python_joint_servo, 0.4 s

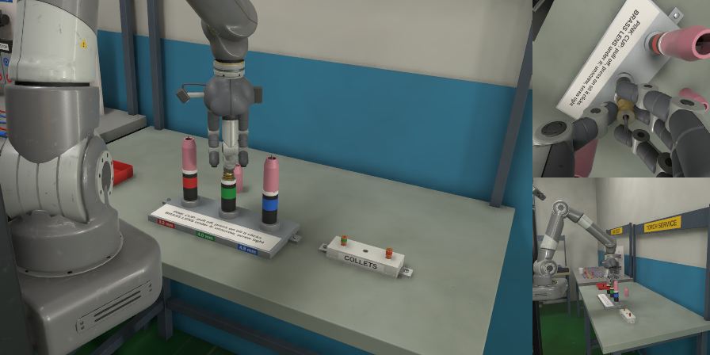R joints -40 13 -29 119 -7 58 -56, 486 108 150, 0 0 -100, 68 73 0, 16, tips 0 -15 175, 30 3 173, 0 24 179, -30 2 173. Torso joints 716. Camera -243 -601 570, 70 58 -41, 65 -76 3
arm.servo_j([-0.702, 0.228, -0.499, 2.080, -0.130, 1.013, -0.972])
arm.gripper.move(0.016)
arm.move_thumb(0.000, -0.015, 0.175)
arm.move_index(0.030, 0.003, 0.173)
arm.move_middle(0.000, 0.024, 0.179)
arm.move_ring(-0.030, 0.002, 0.173)
torso.move(0.716)

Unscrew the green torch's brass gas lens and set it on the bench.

arm.servo_j([-0.561, 0.223, -0.351, 2.069, -0.170, 1.016, -1.767])
arm.gripper.move(0.001)
arm.move_thumb(0.000, -0.002, 0.170)
arm.move_index(0.030, 0.005, 0.174)
arm.move_middle(0.000, 0.002, 0.172)
arm.move_ring(-0.030, 0.006, 0.174)
